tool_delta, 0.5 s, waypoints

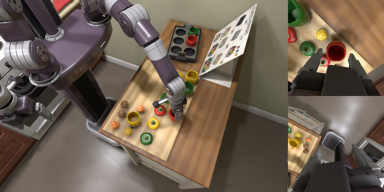R -418 530 216, 0 100 -1, -97 0 -26, 94. L 116 748 346, 13 99 2, 10 0 -100, 80. Base. Camera 846, -5 86 50, 100 6 0

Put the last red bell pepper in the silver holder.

R500500500 L495500530500500500488 B500500500
